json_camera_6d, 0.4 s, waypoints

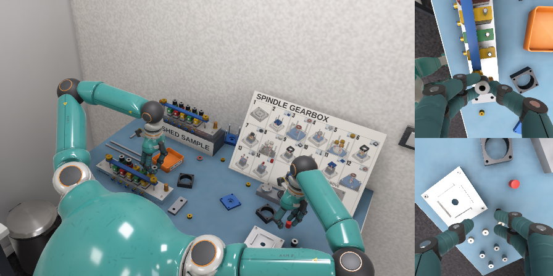R 251 267 1146, -7 78 62, 87 -26 41, 28, tips 0 -23 145, 12 22 147, -12 22 147. L -185 103 1279, -6 79 62, 66 -44 62, 10, tips 0 14 145, 12 -13 146, -12 -12 147. Base. Camera 1014, 7 -78 -62
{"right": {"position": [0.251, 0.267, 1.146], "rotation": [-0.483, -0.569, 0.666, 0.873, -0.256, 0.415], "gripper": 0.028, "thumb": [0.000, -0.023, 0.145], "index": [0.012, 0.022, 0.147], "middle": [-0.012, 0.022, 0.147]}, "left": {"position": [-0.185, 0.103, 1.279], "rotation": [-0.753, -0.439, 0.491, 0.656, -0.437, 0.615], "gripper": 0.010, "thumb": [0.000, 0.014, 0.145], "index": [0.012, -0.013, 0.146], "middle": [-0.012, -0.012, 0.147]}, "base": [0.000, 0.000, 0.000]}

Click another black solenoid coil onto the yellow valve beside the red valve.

{"right": {"position": [0.251, 0.266, 1.146], "rotation": [-0.489, -0.569, 0.662, 0.870, -0.257, 0.421], "gripper": 0.028, "thumb": [0.000, -0.022, 0.145], "index": [0.012, 0.023, 0.146], "middle": [-0.012, 0.022, 0.146]}, "left": {"position": [-0.257, 0.066, 1.328], "rotation": [-0.845, -0.371, 0.386, 0.532, -0.497, 0.686], "gripper": 0.000, "thumb": [0.000, 0.003, 0.140], "index": [0.012, -0.005, 0.143], "middle": [-0.012, -0.002, 0.143]}, "base": [0.000, 0.000, 0.000]}
